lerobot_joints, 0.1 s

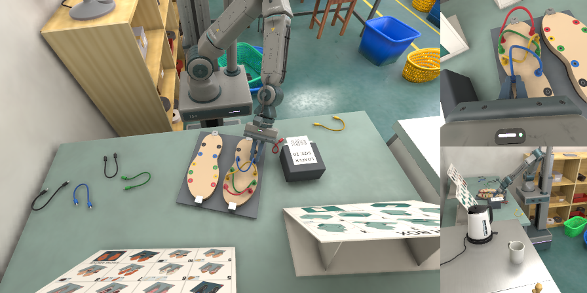R joints -91 42 -64 130 -4 10 72, 485 171 847, 59 -29 -75, -46 -89 -1, 9. Torso joints 423. Camera 884 65 1516, -57 -2 -82, 8 99 -8
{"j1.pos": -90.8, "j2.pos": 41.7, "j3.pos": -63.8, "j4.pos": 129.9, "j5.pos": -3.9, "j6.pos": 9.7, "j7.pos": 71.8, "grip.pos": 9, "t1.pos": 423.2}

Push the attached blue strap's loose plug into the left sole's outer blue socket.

{"j1.pos": -89.0, "j2.pos": 42.3, "j3.pos": -61.6, "j4.pos": 129.8, "j5.pos": -3.3, "j6.pos": 8.8, "j7.pos": 71.8, "grip.pos": 0, "t1.pos": 422.3}
